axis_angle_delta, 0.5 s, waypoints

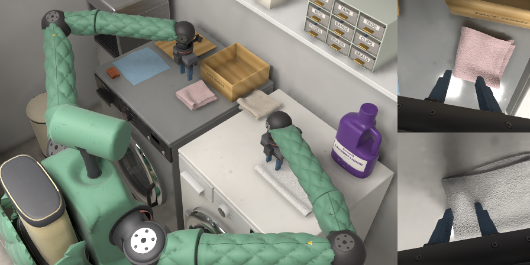R 668 -166 872, 0 0 -100, -4 -100 0, 40. L 664 356 960, 0 0 -100, -6 -100 0, 44. Base. Camera -224 -897 2265, 41 54 -73, 78 -62 -2

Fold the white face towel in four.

right position: 0.0 -0.9 -0.6; rotation: 0.95 -0.32 -0.03 0.3; gripper: 1.7
left position: 0.0 0.0 0.0
base: 0.0 0.0 0.0
